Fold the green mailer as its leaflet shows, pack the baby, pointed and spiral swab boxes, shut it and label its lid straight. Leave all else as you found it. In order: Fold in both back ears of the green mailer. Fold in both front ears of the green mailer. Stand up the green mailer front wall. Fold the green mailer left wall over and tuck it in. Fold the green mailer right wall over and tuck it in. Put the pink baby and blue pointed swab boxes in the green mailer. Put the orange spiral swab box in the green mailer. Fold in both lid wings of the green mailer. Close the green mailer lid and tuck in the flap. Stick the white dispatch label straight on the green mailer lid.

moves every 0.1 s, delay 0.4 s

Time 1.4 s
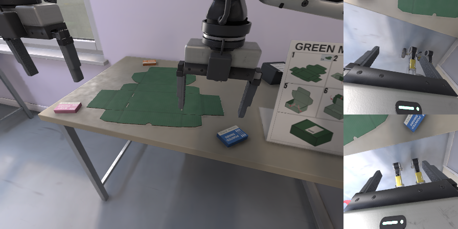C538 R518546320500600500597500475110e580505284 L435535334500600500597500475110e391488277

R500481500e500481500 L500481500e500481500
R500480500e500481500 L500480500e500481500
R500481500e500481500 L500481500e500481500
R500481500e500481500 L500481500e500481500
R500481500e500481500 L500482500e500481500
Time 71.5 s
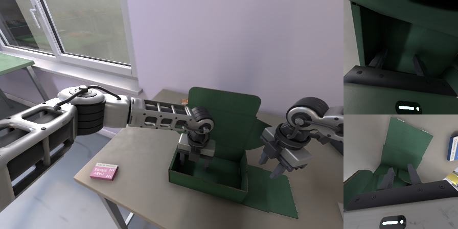C538 R572605322498600502531502405038e613536264 L518625338499600501596502471070e452546319

R521506493501469501486
R524507492501469501500e508497485
R528511492501471501500
R533518491500480500500
R534524490500490500500
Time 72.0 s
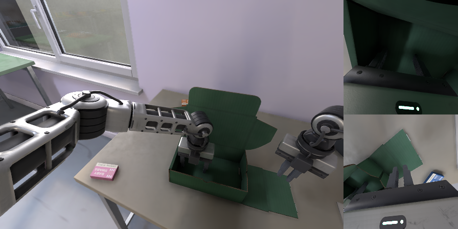C538 R583607318495600502579505439000e618536256 L518627339500600501596500471070e453549319

R522518494500496500500
R508508499
hold
hold
hold
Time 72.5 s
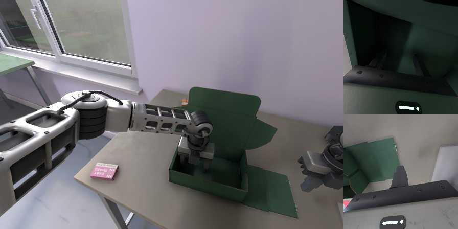C538 R599615312494600502595507471000e622537247 L518627339500600501596500471070e453549319

hold
hold
R501501502
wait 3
R498517498500501500500
R496531496500502501500
R497532497
R499524500
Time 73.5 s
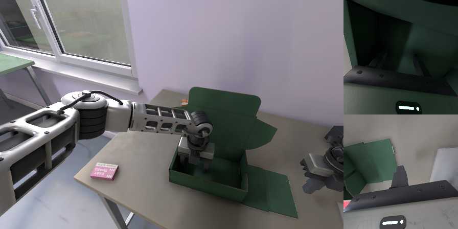C538 R600616313494600502596506472000e622537247 L518627339500600501596500471070e453549319

R498514501
R495506503
R493505504
R490504504
R490501504
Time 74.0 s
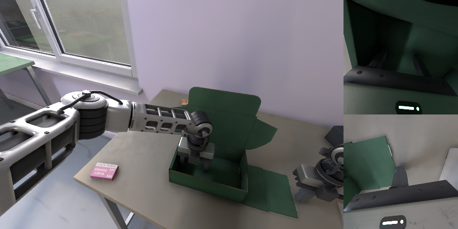C538 R598627311493600502595507470000e621542248 L518627339500600501596500471070e453549319

R493498503
R495495503
R495492503
R492486503
R490480504
